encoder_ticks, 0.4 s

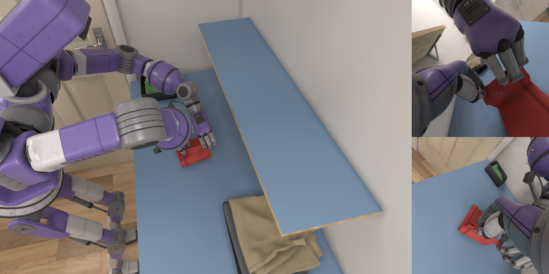R joints 134 9 -147 103 -47 4 128, 451 17 869, 22 -10 -97, -10 99 -12, 3, tips 15 42 123, 20 56 123, 4 65 125, -13 68 122. L joints 86 37 -80 84 100 -40 -57, 542 32 869, 19 -16 -97, -9 98 -18, 3, tips 18 -43 122, 21 -58 125, 4 -65 125, -12 -68 122. Torso joints 452. Base. Camera 416 -625 1700, 13 64 -76, 97 -23 -3
3572,2151,378,3214,1517,2099,3503,3,15,42,123,20,56,123,4,65,125,-13,68,122,3022,2465,1142,3004,3183,1591,1401,3,18,-43,122,21,-58,125,4,-65,125,-12,-68,122,452,0,0,2048

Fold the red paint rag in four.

3585,2057,380,3186,1268,2117,3830,0,21,59,116,20,41,116,4,65,125,-13,67,122,2981,2512,1188,3001,3259,1579,1299,0,19,-52,119,20,-43,119,4,-64,125,-12,-68,122,450,0,0,2048
